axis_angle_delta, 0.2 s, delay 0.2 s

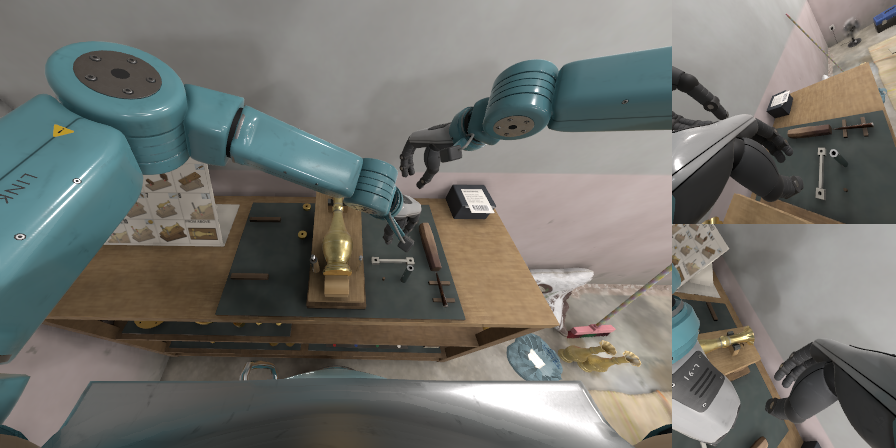R 495 -173 322, 1 0 -100, 91 41 1, 27, tips 15 26 125, 24 68 126, 6 68 125. L 411 -140 221, 0 1 -100, -64 77 1, 32, tips 15 -23 124, 24 -70 126, 6 -70 125. Base. Head 0 52. Camera 111 0 645, 61 0 -79, 0 -100 0

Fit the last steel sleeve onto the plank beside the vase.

right position: 0.0 0.0 0.0; thumb: 0.0 0.0 0.0; index: 0.0 0.1 0.0; middle: 0.0 0.0 0.0
left position: -1.6 -5.5 -7.5; rotation: -0.05 -0.03 -1.00 9.1; gripper: 3.2; thumb: 0.0 0.0 0.0; index: 0.0 0.0 0.0; middle: 0.0 0.0 0.0
base: 0.0 0.0 0.0
